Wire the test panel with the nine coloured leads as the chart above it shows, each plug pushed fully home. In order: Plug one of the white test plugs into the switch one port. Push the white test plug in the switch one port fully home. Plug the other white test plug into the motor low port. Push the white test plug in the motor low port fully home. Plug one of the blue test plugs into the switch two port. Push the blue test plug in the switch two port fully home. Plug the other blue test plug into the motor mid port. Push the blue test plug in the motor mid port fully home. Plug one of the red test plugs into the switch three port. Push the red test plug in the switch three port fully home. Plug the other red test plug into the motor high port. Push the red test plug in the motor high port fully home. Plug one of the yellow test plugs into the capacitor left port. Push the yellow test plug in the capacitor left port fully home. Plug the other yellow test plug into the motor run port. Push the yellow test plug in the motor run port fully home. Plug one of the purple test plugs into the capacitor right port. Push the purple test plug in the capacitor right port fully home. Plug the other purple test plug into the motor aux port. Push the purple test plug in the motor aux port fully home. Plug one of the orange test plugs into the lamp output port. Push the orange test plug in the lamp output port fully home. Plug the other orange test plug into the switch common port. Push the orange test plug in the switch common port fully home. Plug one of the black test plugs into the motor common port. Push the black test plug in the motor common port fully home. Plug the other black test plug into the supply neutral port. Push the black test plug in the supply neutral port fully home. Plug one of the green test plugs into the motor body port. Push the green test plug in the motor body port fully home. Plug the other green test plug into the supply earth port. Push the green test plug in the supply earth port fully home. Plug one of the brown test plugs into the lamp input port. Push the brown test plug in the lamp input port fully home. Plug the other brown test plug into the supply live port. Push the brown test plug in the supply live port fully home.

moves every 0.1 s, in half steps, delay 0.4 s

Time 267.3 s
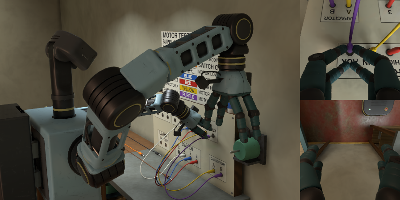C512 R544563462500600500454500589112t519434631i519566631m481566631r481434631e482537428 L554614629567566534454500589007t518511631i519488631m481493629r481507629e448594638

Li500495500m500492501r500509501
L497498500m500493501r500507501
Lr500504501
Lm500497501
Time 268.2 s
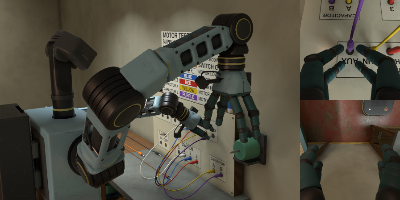C512 R544563462500600500454500589112t519434631i519566631m481566631r481434631e482537428 L555614629569563536454500589022t519519631i519481631m481482631r481518631e447595638

L482506494517500468500
L483506492517500468500
L486502492512502474500
L491500496
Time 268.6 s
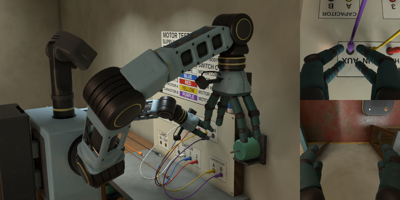C512 R544563462500600500454500589112t519434631i519566631m481566631r481434631e482537428 L554615628574556538454500589022t519519631i519481631m481481631r481519631e446597639

hold
hold
hold
hold
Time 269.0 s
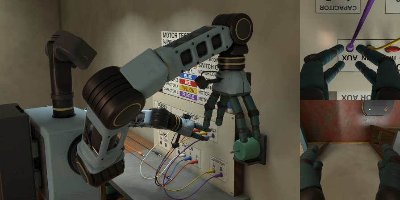C512 R544563462500600500454500589112t519434631i519566631m481566631r481434631e482536428 L552615627582539542454500589022t519519631i519481631m481481631r481519631e440600640

hold
hold
L496498502
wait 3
L491504498502498497500
L488508496503500492500t500495500i500505500m500505500r500496500
